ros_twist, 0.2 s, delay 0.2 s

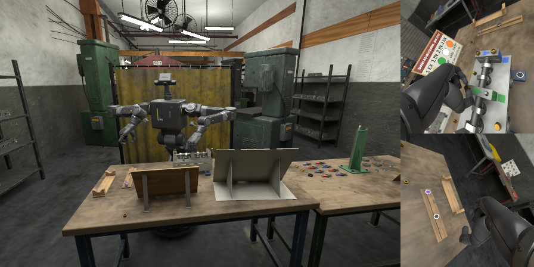R 532 -45 203, -5 -10 -99, 90 -43 0, 18, tips 17 24 107, 17 70 108, 6 43 74, -10 40 66, -22 39 60. L 413 359 143, 0 -1 -100, -91 42 0, 7, tips 19 -31 106, 19 -62 108, 6 -45 69, -10 -42 62, -21 -40 56. Base. Camera 1533 757 590, -92 -28 -26, -29 96 -1

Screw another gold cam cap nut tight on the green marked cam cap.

right_twist: {linear: {x: -0.002, y: -0.001, z: 0.001}, angular: {x: 0.00, y: 0.00, z: 0.00}}
right_gripper: {position: 0.018}
right_thumb: {thumb_x: 0.000, thumb_y: 0.000, thumb_z: 0.000}
right_index: {index_x: 0.000, index_y: 0.000, index_z: 0.000}
right_middle: {middle_x: 0.000, middle_y: 0.000, middle_z: 0.000}
right_ring: {ring_x: 0.000, ring_y: 0.000, ring_z: 0.000}
right_little: {little_x: 0.000, little_y: 0.000, little_z: 0.000}
left_twist: {linear: {x: 0.000, y: 0.000, z: 0.000}, angular: {x: 0.00, y: 0.00, z: 0.00}}
left_gripper: {position: 0.000}
left_thumb: {thumb_x: -0.012, thumb_y: -0.012, thumb_z: 0.000}
left_index: {index_x: -0.001, index_y: 0.010, index_z: -0.001}
left_middle: {middle_x: 0.000, middle_y: 0.000, middle_z: 0.000}
left_ring: {ring_x: 0.000, ring_y: 0.000, ring_z: 0.000}
left_little: {little_x: 0.000, little_y: 0.000, little_z: 0.000}
cmd_vel: {linear: {x: 0.000, y: 0.000}, angular: {z: 0.00}}
